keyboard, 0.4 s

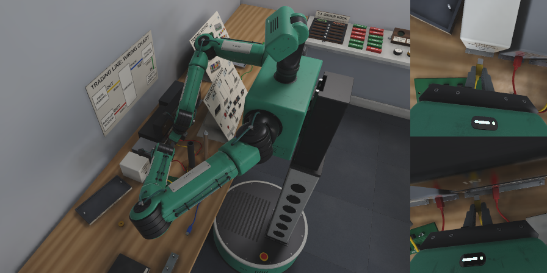R -164 1133 968, -30 95 13, 41 0 91, 14. L -235 1134 779, -30 94 15, 42 -1 91, 14. Base. Camera 1192, 0 75 66, 100 1 0

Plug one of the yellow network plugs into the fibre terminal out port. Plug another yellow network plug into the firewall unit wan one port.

R> a4 f14 s3 x14 L> a8 f13 w4 x14
